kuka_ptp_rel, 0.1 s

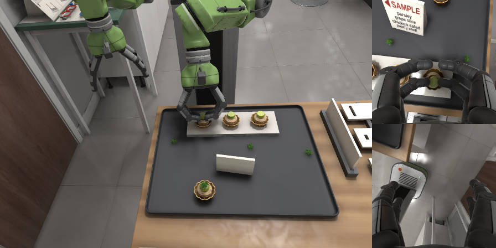R joints 4 -43 89 72 105 165 166, 400 -217 987, 0 0 -100, 42 -91 0, 126, tips 18 -74 147, 18 74 147, -18 74 147, -18 -74 147. L joints -31 -25 64 72 129 105 -87, 512 30 928, 48 7 -87, 15 -99 0, 8, tips 18 14 129, 18 -10 128, -18 -14 130, -18 14 130. Torso joints 752. Base. Camera 961 86 1413, -66 -15 -73, -12 99 -10

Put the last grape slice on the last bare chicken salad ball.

L: GRIP(20.2)
L: SET_thumb({thumb_x 0.0, thumb_y 3.0, thumb_z 0.0})
L: SET_index({index_x 0.0, index_y -5.1, index_z 1.0})
L: SET_middle({middle_x 0.0, middle_y -4.0, middle_z 1.0})
L: SET_ring({ring_x 0.0, ring_y 4.0, ring_z 1.0})
